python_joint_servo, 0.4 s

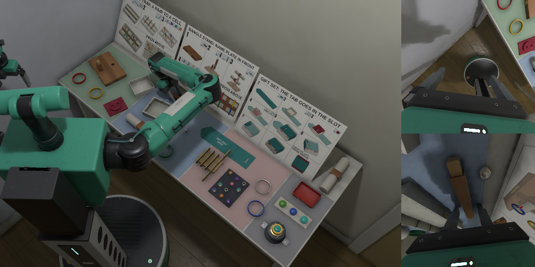R joints 85 41 -105 86 -96 101 -6, 579 -346 20, -31 -39 -87, 78 -62 0, 44. L joints -17 129 29 127 125 -74 48, 419 299 297, 0 0 -100, 0 -100 0, 110. Torso joints 596. Base. Camera -542 -501 1456, 53 2 -85, 2 -100 -1
right.servo_j([1.487, 0.722, -1.840, 1.502, -1.671, 1.763, -0.102])
right.gripper.move(0.044)
left.servo_j([-0.292, 2.257, 0.505, 2.217, 2.178, -1.285, 0.834])
left.gripper.move(0.110)
torso.move(0.596)
base.move(0.000, 0.000, 0.000)

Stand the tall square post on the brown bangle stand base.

right.servo_j([1.484, 0.721, -1.841, 1.500, -1.673, 1.759, -0.102])
right.gripper.move(0.004)
